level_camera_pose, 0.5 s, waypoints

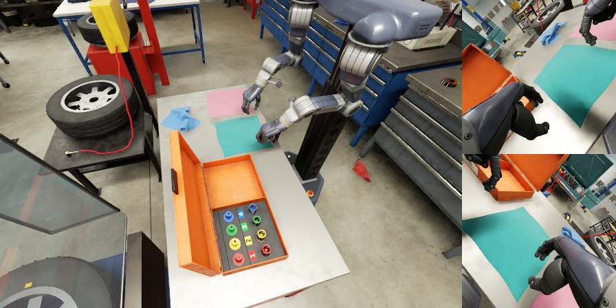R 105 733 914, 0 100 0, -84 0 -54, 42, tips 15 19 124, 23 75 125, 7 76 125, -10 40 66, -21 39 60. L 166 718 672, 1 100 0, 100 -1 -7, 41, tips 15 -19 125, 24 -75 126, 7 -75 125, -10 -40 66, -22 -39 60. Base. Camera 817, -1 77 63, 100 1 0
R526683478500600500416500446042t500500500i500500500m500500500r500500500l500500500 L541680418501600500600499493041t500500500i500500500m500500500r500500500l500500500 B500500500

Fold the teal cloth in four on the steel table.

R530697483500600499416500446041l501500499 L543697431500600500600500495043t500501500m500499500r500500499
